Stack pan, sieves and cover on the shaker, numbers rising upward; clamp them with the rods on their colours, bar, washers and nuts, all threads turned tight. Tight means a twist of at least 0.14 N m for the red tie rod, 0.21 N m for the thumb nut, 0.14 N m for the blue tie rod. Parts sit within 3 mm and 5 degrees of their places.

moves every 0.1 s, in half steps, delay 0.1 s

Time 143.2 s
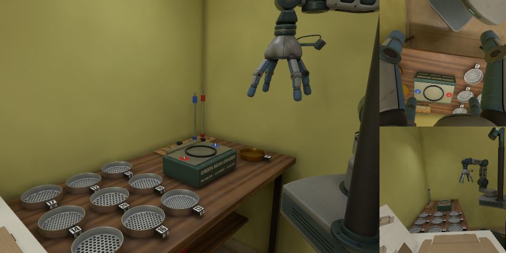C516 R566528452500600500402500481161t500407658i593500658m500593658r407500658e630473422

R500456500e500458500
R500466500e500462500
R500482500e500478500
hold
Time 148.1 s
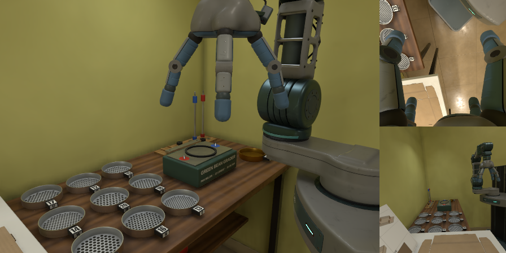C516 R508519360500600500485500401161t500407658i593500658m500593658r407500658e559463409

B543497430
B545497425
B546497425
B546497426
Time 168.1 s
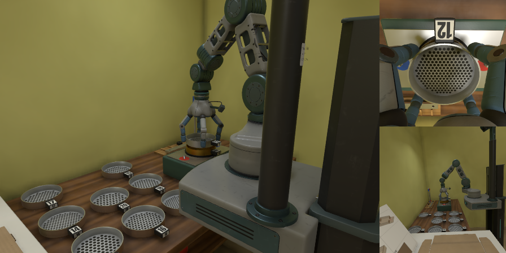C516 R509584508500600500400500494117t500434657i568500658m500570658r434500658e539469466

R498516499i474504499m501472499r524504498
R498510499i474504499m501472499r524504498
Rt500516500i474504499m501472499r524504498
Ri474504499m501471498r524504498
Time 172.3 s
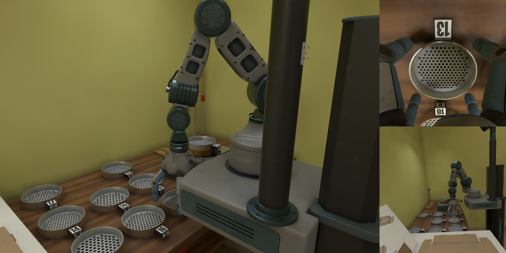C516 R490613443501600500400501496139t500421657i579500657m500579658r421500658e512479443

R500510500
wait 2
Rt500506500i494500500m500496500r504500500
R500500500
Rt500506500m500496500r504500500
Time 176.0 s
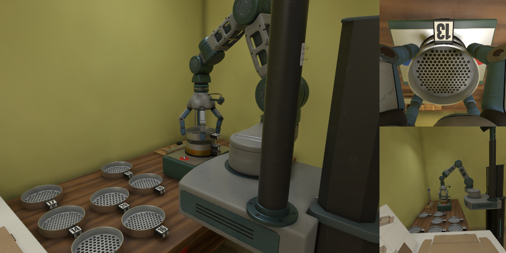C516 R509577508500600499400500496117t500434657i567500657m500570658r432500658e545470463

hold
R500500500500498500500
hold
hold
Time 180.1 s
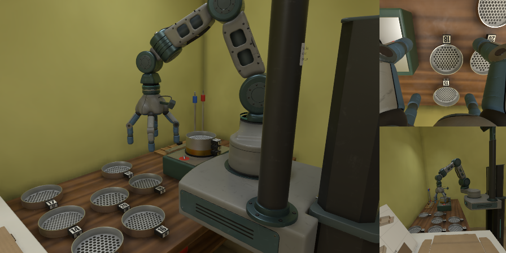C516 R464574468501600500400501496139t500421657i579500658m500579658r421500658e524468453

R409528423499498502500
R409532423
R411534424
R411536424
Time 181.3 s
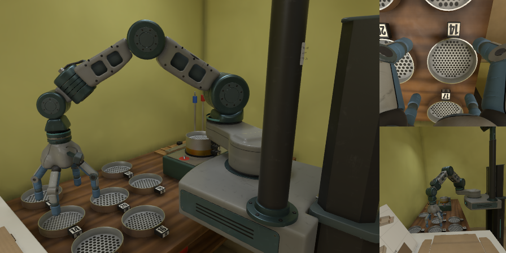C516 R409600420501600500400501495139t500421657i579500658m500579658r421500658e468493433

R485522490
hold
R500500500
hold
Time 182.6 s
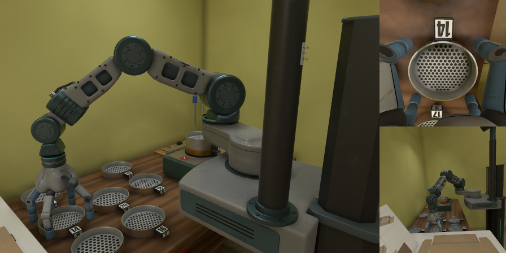C516 R406614418500600500400500494139t500421657i579500658m500579658r421500658e460503430

hold
R500500500
hold
Rt500505500i495500500m500496500r504500500
hold
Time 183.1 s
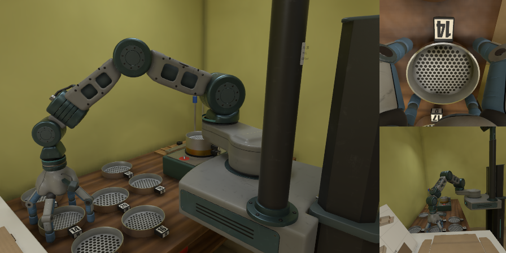C516 R406616418500600500400500494139t500422657i578500658m500579658r422500658e460504430

Rt500505500i495500500m500496500r504500500
Rt500505500i495500500m500496500r504500500
Rt500505500i495500500m500495500r504500500
Rt500505500i495500500r504500500
Rt500505500i495500500m500495500r504500500
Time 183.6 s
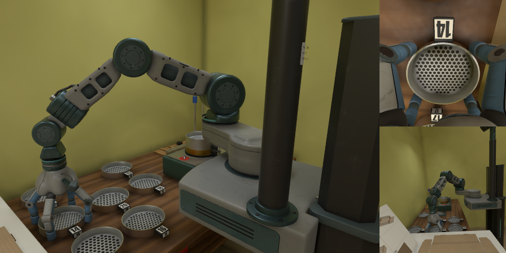C516 R406615418500600500400500494124t500430657i571500657m500572658r428500658e460504430

Rt500499500i495500500m500495500r504500500
Rt500499500i501500500m500501500r504500500
Rt500504500i496500500m500496500
Rt500511500i486500500m500486500r513500500
Rt500517499i475500499m500476499r523500499
R500494500t500518500i472500499m500472499r527500499
R500472500m500473499
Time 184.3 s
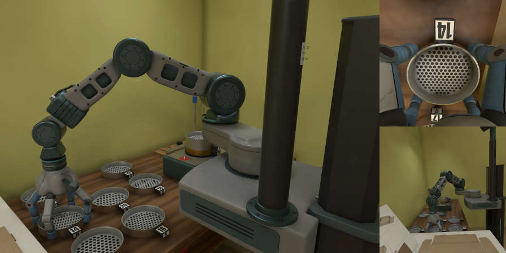C516 R406616418500600500400500494118t500433657i568500657m500570657r431500657e460504430

R505448503e522472507
R521422518t500517499e545454519
R543410537
R562414556
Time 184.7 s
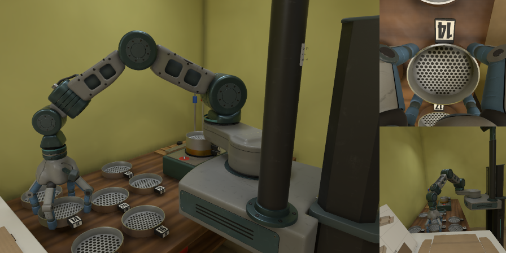C516 R407606419500600500400500494117t500434657i568500658m500569657r432500658e465498431

R573426564
R581434571
R586440574499500497500
R587446575
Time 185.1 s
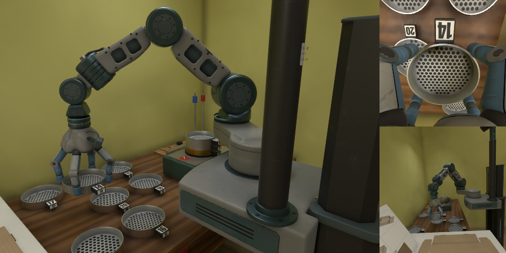C516 R422589432499600500400499494117t500434657i568500658m500569657r432500658e482484440

R586450577
R588454578
R591456577
R592460578
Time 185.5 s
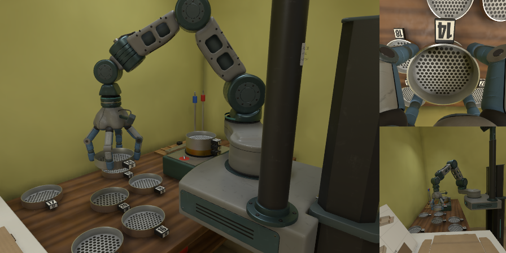C516 R441578449500600500400500494117t500434657i568500658m500569657r432500658e502474448

R591462580
R591466580
R591468580
R591472580
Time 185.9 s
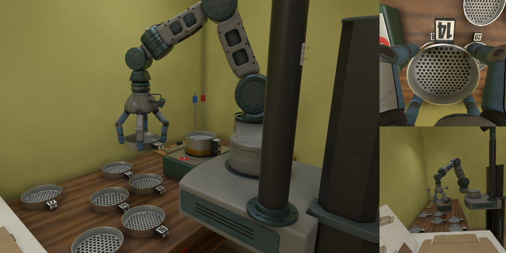C516 R460570466500600500400500494117t500434657i568500658m500569657r432500658e521468452

R591474580
R593478581
R593482581e560502503
R593490581
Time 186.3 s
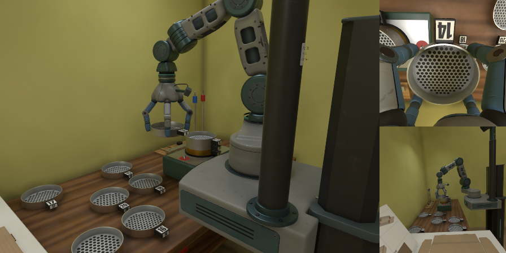C516 R480564484500600500400500494117t500434657i568500658m500569657r432500658e537465453

R594498579i474501498m499473499r526501499
R590512579
R582526572
R558536551
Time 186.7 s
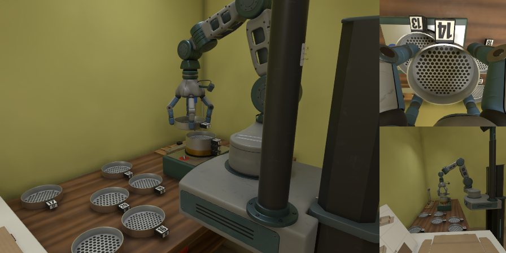C516 R500564501500600499400500494117t500434657i568500658m500569657r432500658e546466456

R530540527i474501498m499473499r526501499
R509526508i474501498m499473499r526501499
R502508501i474501498m499473499r526501499
Ri474501498m499473499r526501499
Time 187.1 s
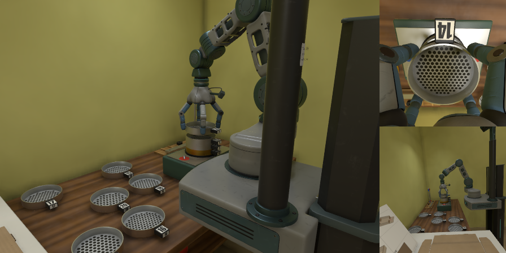C516 R509571508500600499400500494117t500434657i568500658m500569657r432500658e546468460

Ri474501498m499473499r526501499
Ri474502498m499473499r526502499
Ri474502498m499473499r526502499
R500500500i474502498m499473499r526502498
R503504499i474502498m499473499r526502498
R503510499i474502498m499473499r526502499
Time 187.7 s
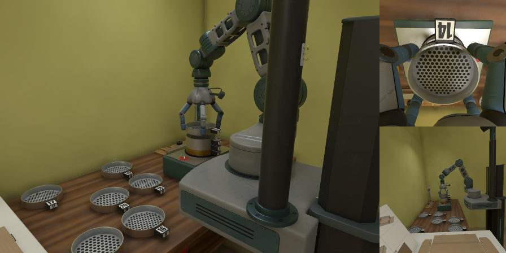C516 R509572508500600500400500494117t500434657i568500658m500569657r432500658e546468460

R501518498i474502498m499473499r526502499
R501522498i474502498m499473499r526502499
R500518500i474502498m499473499r526502498
R500510500i474502498m499473499r526502498
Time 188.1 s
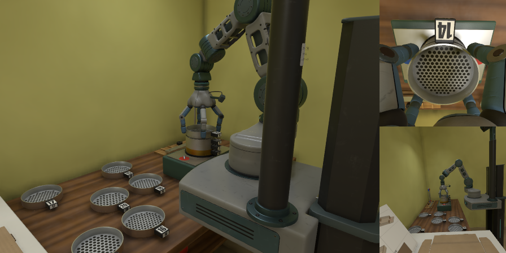C516 R509575508500600500400500494117t500434657i568500658m500569657r432500658e545469461

Ri474502498m499473499r526502499
Ri474502498m499473499r526502499
Ri474502498m499473499r526502499
Ri474502498m499473499r526502498
Rt500508500i487501500m499487500r513501500
Rt500501500i501500500m500501500r500500501
Rt500498500i502500500m500502500r498500500
Rt500496500i504500500m500504500r496500500
Rt500489500i510500500m500509500r490500500
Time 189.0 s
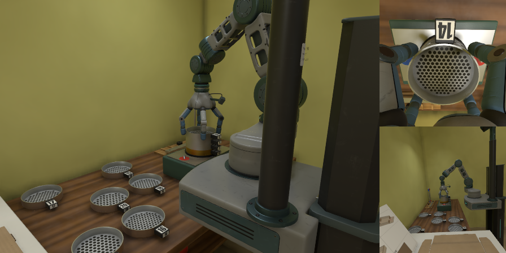C516 R509577508500600500400500494121t500432657i570500658m500572657r430500658e545469462

Rt500489500i510500500m500510500r490500500
Rt500493500i506500500m500505500r494500500
hold
Rm500499500r501500500
Rt500501500m500499500
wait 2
R497476501
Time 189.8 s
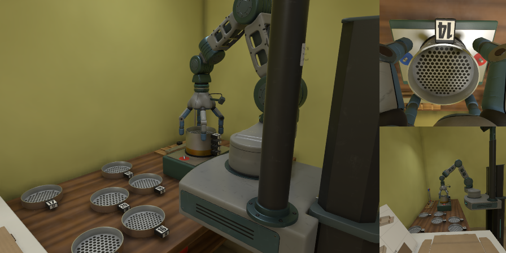C516 R509577508500600500400500494139t500422657i579500658m500579657r422500658e545469462

R491450499
R469430497
R442424498
R413444499
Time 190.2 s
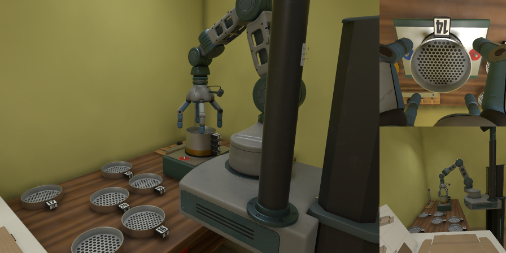C516 R506567508500600500400500494138t500422657i579500658m500579657r422500658e546467459

R392472498
R382502498
R381522497e419528534
R383534497
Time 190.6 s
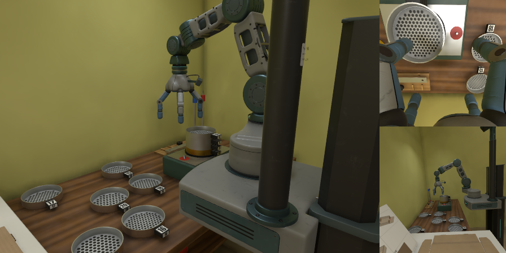C516 R485560508501600500400501494138t500422657i579500658m500579657r422500658e534469462

R388542497
R390550498
R392556498
R398562496
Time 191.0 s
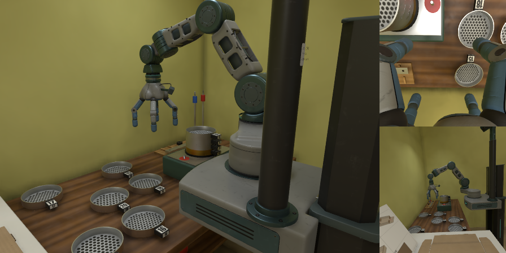C516 R460569507501600499400501494138t500422657i579500658m500579657r422500658e514476469

R400568497502498501500
R403572500
R408576498
R418582498
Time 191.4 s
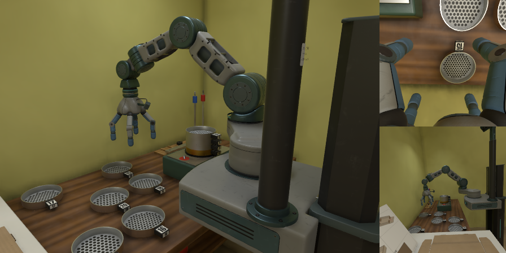C516 R438583506502600499400501493138t500422657i579500658m500579657r422500658e494488473

R427584499
R451572499
R476554501e478544505
R493528503e498526503
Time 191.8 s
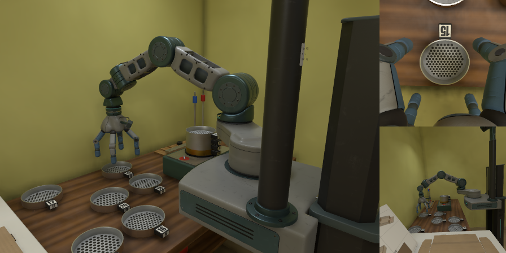C516 R423600505502600499400502493138t500422657i579500658m500579657r422500658e478501475

Re502506501
hold
hold
R500522500
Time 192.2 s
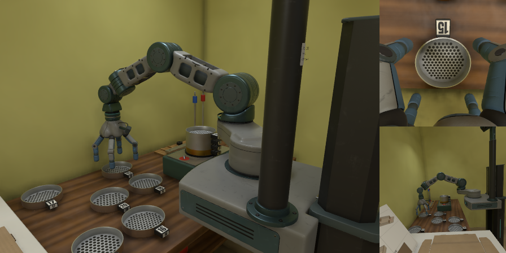C516 R422604505501600500400501493138t500422657i579500658m500579657r422500658e478504475

R501544498
R499548497
R500540500
R502530501
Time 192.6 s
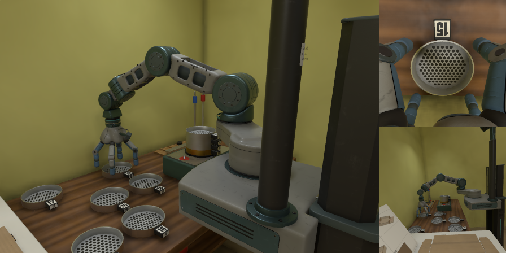C516 R422611505501600500400501493138t500422657i579500658m500579657r422500658e476508476

R500520500
R500510500
hold
hold
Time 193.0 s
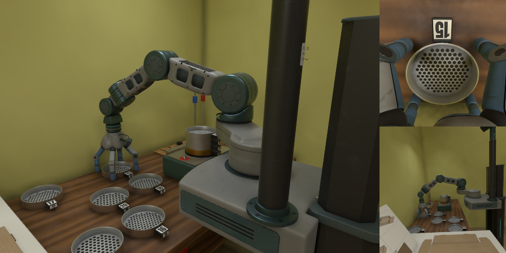C516 R422616505501600500400501493138t500422657i579500658m500579657r422500658e475511477

hold
Rt500506500i496500500m500495500r504500500
hold
Rt500506500i496500500m500495500
Rt500506500i496500500m500495500r504500500
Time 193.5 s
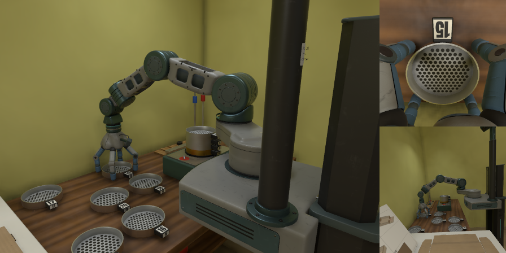C516 R422616505501600500400501493128t500428657i575500658m500574657r425500658e475511477

Rt500506500i495500500m500495500r504500500
Rt500506500m500495500r504500500
Rt500499500i495500500m500495500r504500500
Ri495500500m500499500r504500500
Ri495500500r504500500
Rt500504500i496500500m500495500r503500500
Rt500511500i487500500m500485500r513500500
Rt500517500i477500500m500475500r523500500
R503486499t500518500i473500499m500472499r527500499
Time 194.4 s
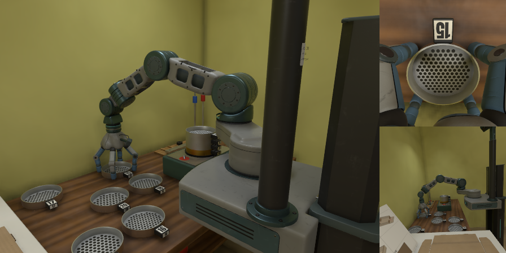C516 R422616505501600500400501493119t500432657i569500657m500570657r431500658e475511477

R506462499m500472499
R519432500
R537408502
R556398502
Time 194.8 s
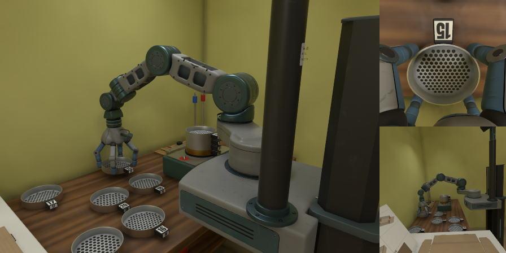C516 R424608505501600500400501493117t500434657i567500658m500570657r433500658e478505476

R570400502
R582408502e586436488
R590416503e592440485
R598422503
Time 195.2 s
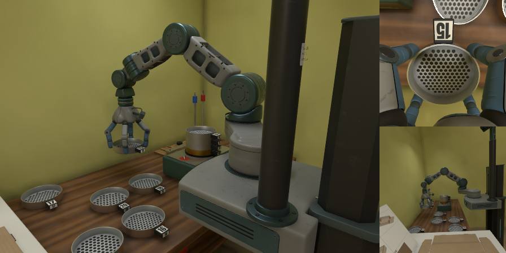C516 R438587506500600501400500493117t500434657i567500658m500570657r433500658e494489473

R600428503498502499500
R605432503
R609438503
R611444505i475501498r525501498
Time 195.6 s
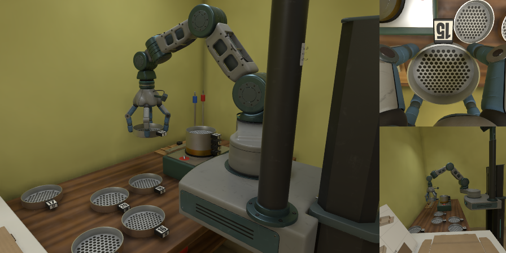C516 R459571507500600501400500494117t500434657i567500658m500570657r433500658e514477469

R612450503i475501498r525501498
R617458503i475501498r525501498
R619468503i475501499r524501499
R617486503i475502499r524502499
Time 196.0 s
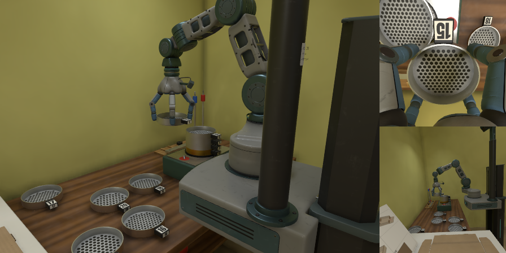C516 R484561508500600500400500494117t500434657i567500658m500570657r433500658e534469462

R608508505498502499500i475502498r524502498
R583528503i475502498r524502498
R548540502i475502499r524502499
R519536500i475502499r524502499
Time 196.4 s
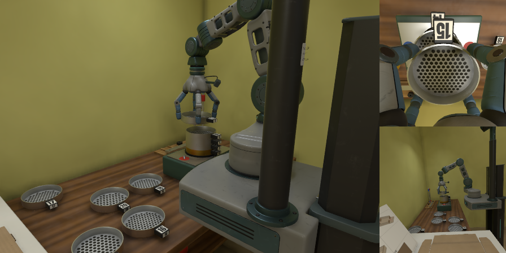C516 R506562508500600500400500495117t500434657i567500658m500570657r433500658e547466457

R506518499i475502499r524502499
Ri475502498r524502498
Ri475502498r524502498
Ri475502498r524502498
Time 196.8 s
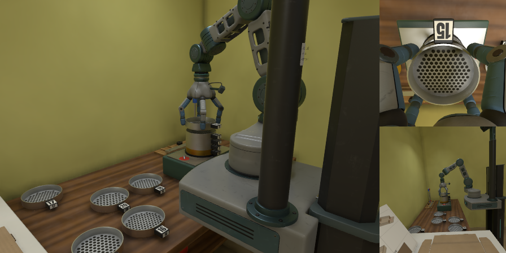C516 R509566508500600500400500495117t500434657i567500658m500570657r433500658e548467458

Ri475503499r524503499
Ri475503499r524503499
R503502499i475503498r524503498
R503506499i475503498r524503498
R503514499i475503498r524503498
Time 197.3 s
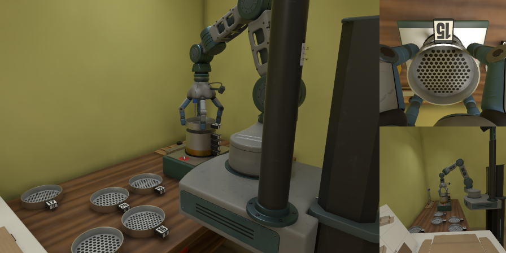C516 R509567508500600500400500495117t500434657i567500658m500570657r433500658e548467458

R501520498i475503499r524503499
R501518498i475503499r524503499
R500512500i475503498r524503499
R500506500i475503498r524503499
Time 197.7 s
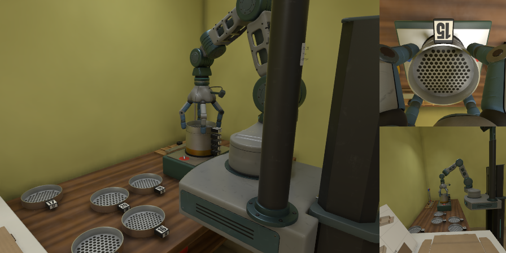C516 R509571508500600500400500495117t500434657i567500658m500570657r433500658e547467459

R500502500i475503498r524504498
Ri475504498r524504498
Ri475504498r524504498
Rt500512500i481503500m500479500r518503500
Rt500504500i494501500m500493500r506501500
Rt500499500i501500500m500501500r499500500
Rt500497500i503500500m500503500r497500500
Rt500495500i504500500m500504500r496500500
Rt500488500i511500500m500510500r489500500
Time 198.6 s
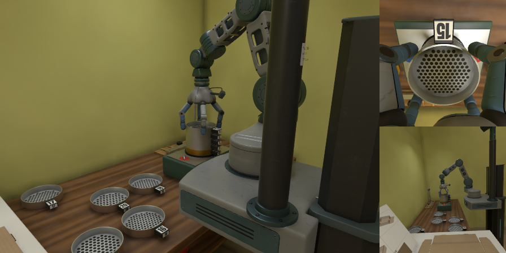C516 R509571508500600500400500495123t500431657i570500658m500573657r430500658e546468460

Rt500490500i509500500m500508500r491500500
Rt500494500i505500500m500503500r495500500
Rt500499500
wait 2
R500476500
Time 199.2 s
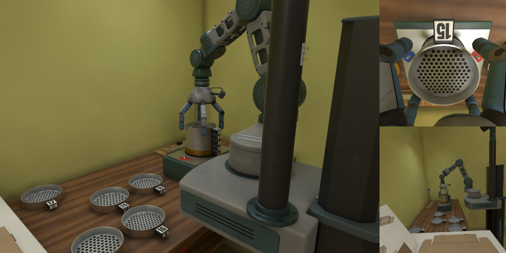C516 R509571508500600500400500495139t500421657i578500658m500579657r421500658e546468460

R498448496
R490432482
R480430461
R463452431
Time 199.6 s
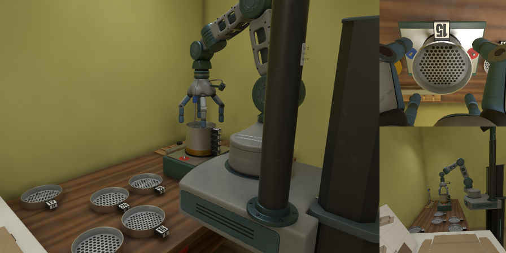C516 R509562507500600500400500495139t500421657i578500658m500579657r421500658e549466456

R451482407
R445508396
R446524394
R448536396
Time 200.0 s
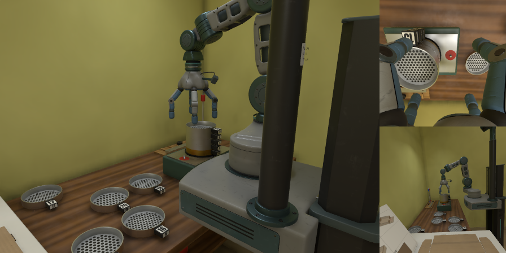C516 R499556489500600500400500495139t500421657i578500658m500579657r421500658e551463447

R447542397
R448548400
R449552401e454508501
R449556401
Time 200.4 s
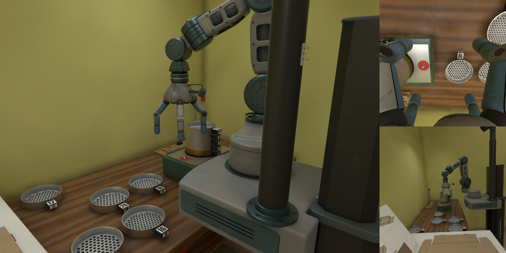C516 R488565466501600501400501495139t500421657i578500658m500579657r421500658e547463447

R452558400
R449560406
R451564407499498502500
R454566409
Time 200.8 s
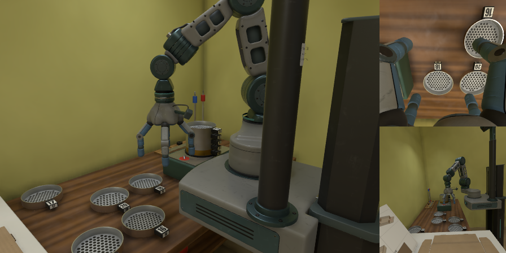C516 R477578445501600500400501495139t500421657i578500658m500579657r421500658e532466445

R455570412
R456574417e411542457
R461574423
R472564444
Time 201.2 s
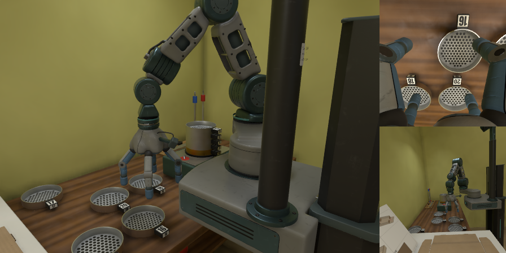C516 R468593426501600501400501494139t500421657i578500658m500579657r421500658e512472438

R481550467
R491528487
hold
hold
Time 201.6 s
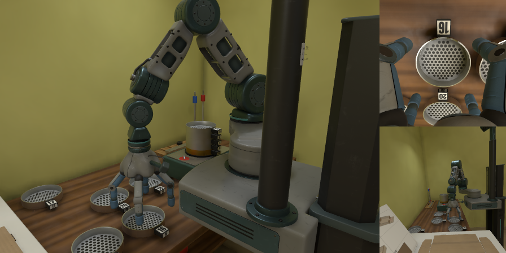C516 R464603418501600500400501494139t500421657i578500658m500579657r421500658e502478432

hold
R500522500
R500544500
R500550500
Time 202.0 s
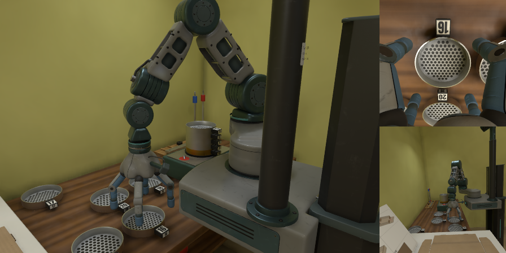C516 R464605418500600500400500494139t500421657i578500658m500579657r421500658e500479432

R500542500
R501530498
R500520500
R500510500
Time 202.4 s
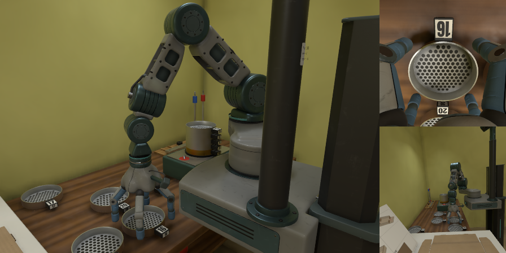C516 R464614418500600500400500494139t500421657i578500658m500579657r421500658e494485430

R500504500
hold
hold
Rt500505500i496500500m500494500r504500500
hold
